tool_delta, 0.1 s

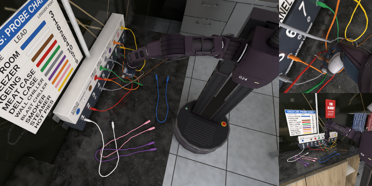R -126 844 586, -55 69 -48, 23 67 70, 2, tips 16 28 90, 16 47 91, 5 38 52, -9 36 47, -18 35 43. Base. Camera 903, -3 87 50, 100 3 0

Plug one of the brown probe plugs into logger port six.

R536512511500501498498t502513493i502488492m500500500r500500500l501499501
